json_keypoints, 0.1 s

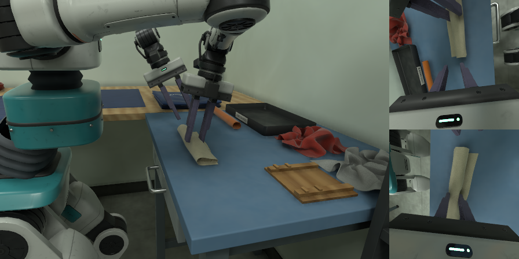R 373 -92 848, -21 2 -98, 98 -5 -21, 27. L 388 70 879, 42 -18 -89, -90 5 -43, 39. Base. Camera 163 -715 1087, 30 90 -31, 95 -31 3
{"right": {"points": [397.3, -93.9, 965.5, 349.7, -90.8, 852.9, 395.8, -93.4, 843.2]}, "left": {"points": [338.7, 91.4, 985.6, 362.1, 71.0, 866.1, 414.9, 68.1, 891.3]}, "base": [0.0, 0.0, 0.000]}

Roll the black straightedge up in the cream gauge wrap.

{"right": {"points": [413.0, -94.4, 963.9, 358.5, -91.1, 855.4, 394.2, -93.0, 843.9]}, "left": {"points": [328.8, 75.8, 982.1, 358.5, 57.8, 863.6, 410.0, 54.9, 891.4]}}
